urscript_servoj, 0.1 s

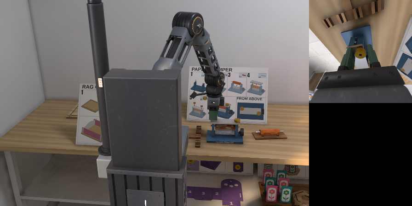R joints 31 31 119 0 30 61, 395 -204 115, 0 0 -100, 100 -4 0, 35. Torso joints 563. Base. Camera -1130 -235 799, 91 19 -37, 19 -98 -4
servoj([0.5460, 0.5451, 2.0707, 0.0012, 0.5314, 1.0646])
rq_move(160)
set_torso([0.563])
set_base([0.000, 0.000, 0.0000])

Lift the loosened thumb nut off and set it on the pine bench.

servoj([0.5477, 0.5446, 2.0714, 0.0070, 0.5302, 1.5550])
set_base([0.000, 0.000, 0.0001])
